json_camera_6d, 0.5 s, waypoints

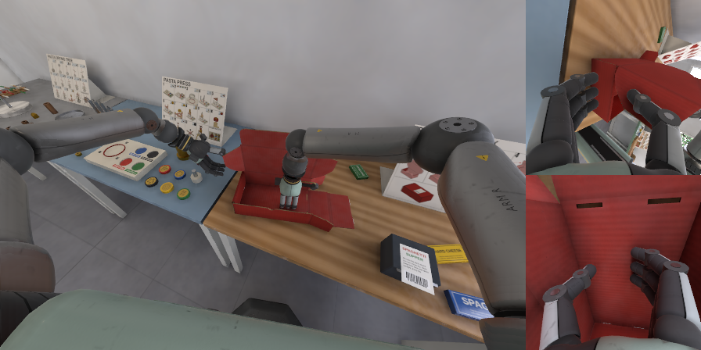R 103 92 728, 2 56 83, -12 83 -55, 51, tips 0 -35 145, 23 33 147, 0 33 147, -23 33 147. L -152 -40 702, 76 46 45, 65 -48 -60, 42, tips 0 30 145, 23 -30 147, 0 -30 146, -23 -30 147. Base. Camera 629, 0 -67 -74
{"right": {"position": [0.103, 0.092, 0.728], "rotation": [0.993, 0.086, -0.086, -0.119, 0.826, -0.551], "gripper": 0.051, "thumb": [0.000, -0.035, 0.145], "index": [0.023, 0.033, 0.147], "middle": [0.000, 0.033, 0.147], "ring": [-0.023, 0.033, 0.147]}, "left": {"position": [-0.152, -0.040, 0.702], "rotation": [0.058, -0.747, 0.662, 0.646, -0.477, -0.595], "gripper": 0.042, "thumb": [0.000, 0.030, 0.145], "index": [0.023, -0.030, 0.147], "middle": [0.000, -0.030, 0.146], "ring": [-0.023, -0.030, 0.147]}, "base": [0.000, 0.000, 0.000]}

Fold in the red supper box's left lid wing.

{"right": {"position": [0.101, 0.102, 0.742], "rotation": [0.992, 0.093, -0.089, -0.126, 0.843, -0.522], "gripper": 0.051, "thumb": [0.000, -0.034, 0.145], "index": [0.023, 0.030, 0.147], "middle": [0.000, 0.034, 0.148], "ring": [-0.023, 0.040, 0.149]}, "left": {"position": [-0.109, -0.018, 0.680], "rotation": [-0.186, -0.730, 0.658, 0.638, -0.599, -0.484], "gripper": 0.047, "thumb": [0.000, 0.034, 0.145], "index": [0.023, -0.030, 0.146], "middle": [0.000, -0.030, 0.146], "ring": [-0.023, -0.030, 0.147]}, "base": [0.000, 0.000, 0.000]}
